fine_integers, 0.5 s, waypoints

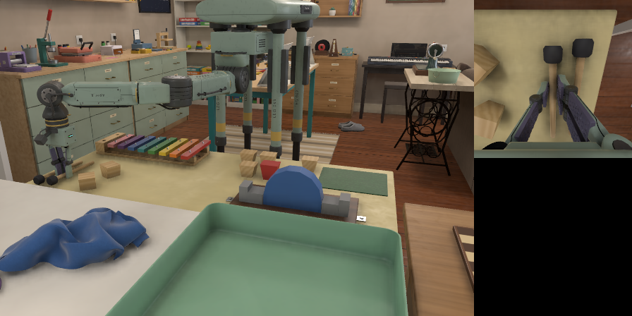R 853 -225 20, 0 0 -100, 21 -98 0, 15. Base. Camera 1542 820 471, -80 -49 -34, -52 86 0
85330,-22541,1967,-31211,-3234,-7,1522,0,0,0

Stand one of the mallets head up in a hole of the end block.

85333,-22534,4455,-31215,-3242,-145,23,-1,11,0
